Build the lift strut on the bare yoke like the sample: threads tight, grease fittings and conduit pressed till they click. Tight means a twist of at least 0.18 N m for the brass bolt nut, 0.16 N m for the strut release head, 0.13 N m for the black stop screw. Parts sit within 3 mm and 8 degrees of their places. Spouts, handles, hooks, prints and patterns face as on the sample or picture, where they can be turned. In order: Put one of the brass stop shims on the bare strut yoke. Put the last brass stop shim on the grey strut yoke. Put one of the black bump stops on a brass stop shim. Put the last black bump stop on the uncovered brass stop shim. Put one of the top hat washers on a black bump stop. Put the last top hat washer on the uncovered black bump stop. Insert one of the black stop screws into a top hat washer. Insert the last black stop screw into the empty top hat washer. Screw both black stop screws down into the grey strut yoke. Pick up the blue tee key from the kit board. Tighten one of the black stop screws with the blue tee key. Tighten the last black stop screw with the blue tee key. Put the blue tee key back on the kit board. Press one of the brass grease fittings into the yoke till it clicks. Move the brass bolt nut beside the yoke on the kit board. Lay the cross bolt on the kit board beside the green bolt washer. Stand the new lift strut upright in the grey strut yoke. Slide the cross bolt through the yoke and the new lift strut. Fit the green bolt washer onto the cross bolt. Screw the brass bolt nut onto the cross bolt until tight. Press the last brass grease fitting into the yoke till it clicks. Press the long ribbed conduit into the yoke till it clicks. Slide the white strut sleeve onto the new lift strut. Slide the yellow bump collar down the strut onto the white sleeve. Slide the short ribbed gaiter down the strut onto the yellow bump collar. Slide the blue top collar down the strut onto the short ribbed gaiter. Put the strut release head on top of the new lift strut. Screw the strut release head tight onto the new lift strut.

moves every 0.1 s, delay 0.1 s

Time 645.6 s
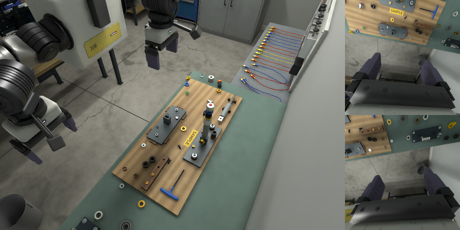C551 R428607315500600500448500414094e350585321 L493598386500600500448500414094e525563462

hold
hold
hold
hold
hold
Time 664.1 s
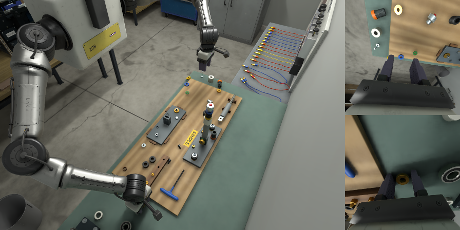C551 R468716310500600500448500415040e396632319 L543674474500600500447500415040e529603551

hold
hold
hold
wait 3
R500495500
R500489501
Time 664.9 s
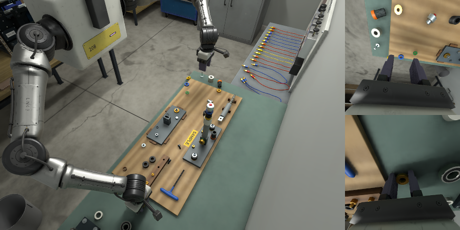C551 R468716310500600500448500415028e396632319 L543674474500600500447500415040e529603551

R501478505
R502470514
R504471528
R507479540
R508488548e507498500
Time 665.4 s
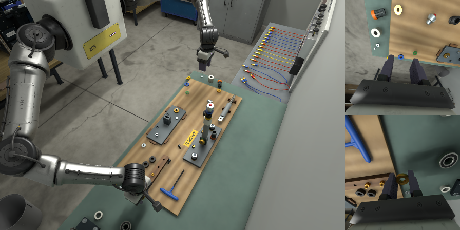C551 R469705317501600500448500415028e393627317 L543674474500600500447500415040e529603551

R508494550
R508496550
R508498550
R508498550
R508498550
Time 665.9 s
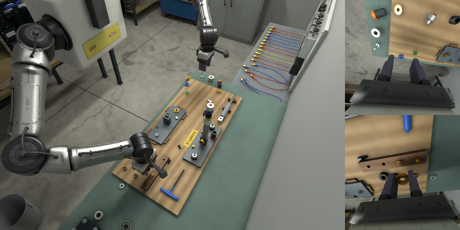C551 R473701343500600500448500415028e399630319 L543674474500600500447500415040e529603551

R508498551
R508498550
R508498550e528512514
R508499549500501500500e530512516
R509502547
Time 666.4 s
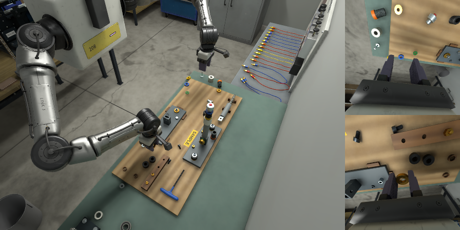C551 R477700371500600500448500415028e411637325 L543674474500600500447500415040e529603551

R507507541
R504511526
R501512510
R500507501
hold
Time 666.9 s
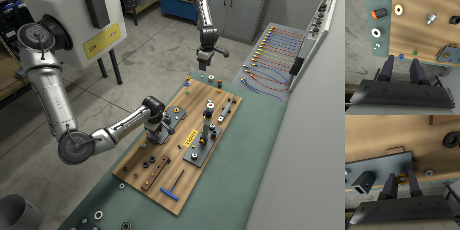C551 R480704388500600500447500415028e421644333 L543674474500600500447500415040e529603551

hold
hold
hold
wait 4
R500501500
R500504500500500501500
